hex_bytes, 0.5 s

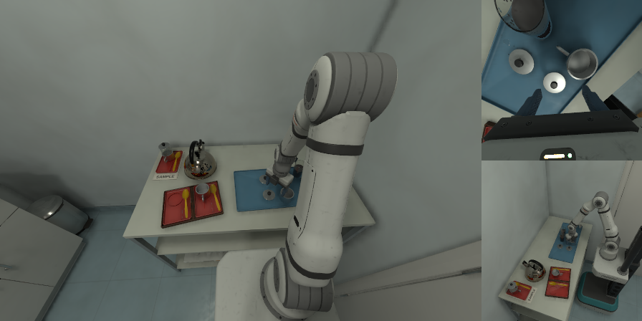R 166 644 436, -1 100 0, 71 1 -70, 80. Base. Camera 1571, 0 72 69, 100 0 0

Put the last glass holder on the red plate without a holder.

9D5A118137F880B847456800800800
